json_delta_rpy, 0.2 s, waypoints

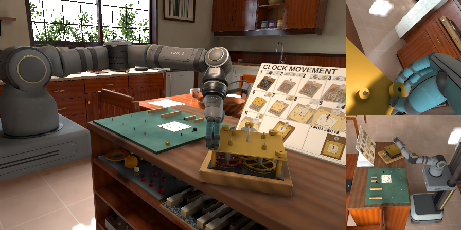R 368 -360 98, 0 -1 -100, -86 -50 1, 16, tips 10 24 104, 20 53 105, 5 52 105. Base. Camera -99 -719 323, 65 71 -26, 74 -67 1

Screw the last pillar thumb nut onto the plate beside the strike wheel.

{"arm": {"position": {"x": 1.2, "y": -0.1, "z": -0.2}, "rotation": {"roll": 0.1, "pitch": -0.1, "yaw": -0.2}, "grip": 0.01, "thumb": {"thumb_x": 3.8, "thumb_y": 15.6, "thumb_z": -4.8}, "index": {"index_x": -1.2, "index_y": -7.7, "index_z": -2.3}, "middle": {"middle_x": 0.0, "middle_y": -7.7, "middle_z": -3.2}}, "base": {"forward": 0.0, "left": 0.1, "turn_left": 0.0}}
